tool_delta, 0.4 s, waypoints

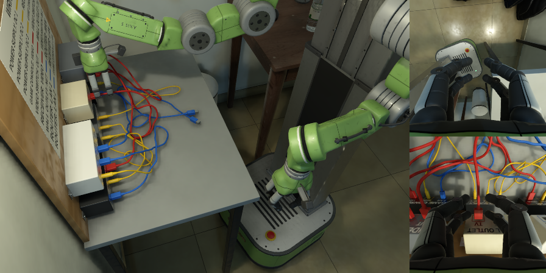R -309 680 734, -2 100 -2, 35 -1 -94, 27, tips 18 -21 147, 18 22 147, -18 22 147, -18 -21 147. L 218 791 417, 0 100 0, -98 0 -20, 20, tips 18 18 147, 18 -18 147, -18 -18 147, -18 18 147. Base. Camera 841, 0 78 63, 100 0 0

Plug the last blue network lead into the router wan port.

R547503464501503500500i500500500m500500500r500500500 L500500500500500500501t500499500i500499501m500500500r500501500 B498502500
